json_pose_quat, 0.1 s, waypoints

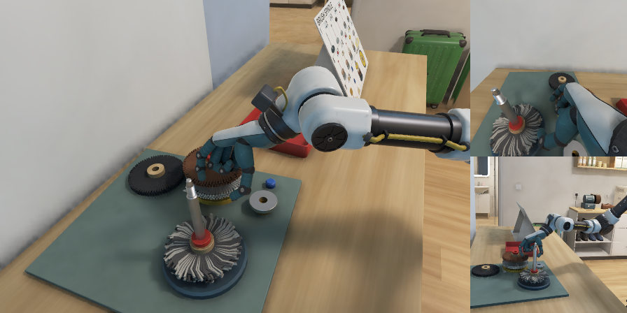R 547 -429 888, 36 43 -83, 77 -64 0, 42, tips 15 8 117, 15 86 118, 6 44 74, -10 40 66, -21 40 59. Base. Camera 484 -57 1250, 6 -78 -62, -100 -2 -6
{"arm": {"position": [0.547, -0.429, 0.888], "rotation": [0.123, -0.866, -0.404, -0.267], "gripper": 0.042, "thumb": [0.015, 0.008, 0.117], "index": [0.015, 0.086, 0.118], "middle": [0.006, 0.044, 0.074], "ring": [-0.010, 0.040, 0.066], "little": [-0.021, 0.040, 0.059]}, "base": [0.000, 0.000, 0.000]}

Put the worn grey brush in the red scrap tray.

{"arm": {"position": [0.543, -0.392, 0.871], "rotation": [0.123, -0.867, -0.404, -0.265], "middle": [0.006, 0.043, 0.074], "ring": [-0.010, 0.041, 0.065], "little": [-0.022, 0.040, 0.058]}}
